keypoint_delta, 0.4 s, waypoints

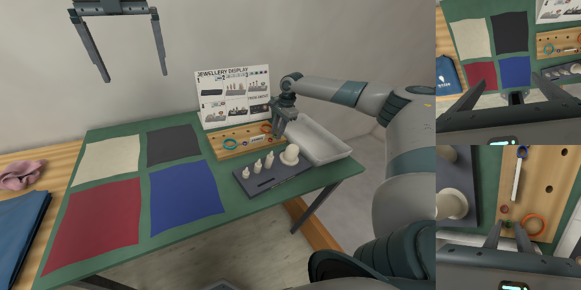R 290 521 634, 0 100 0, -35 0 94, 34. L -209 153 433, 0 100 0, 94 0 35, 128. Base. Head -20 43. Camera 563, 0 69 73, 100 0 0

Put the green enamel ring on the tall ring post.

R500502500 L500500500500500500500500500 B500500500 E500499
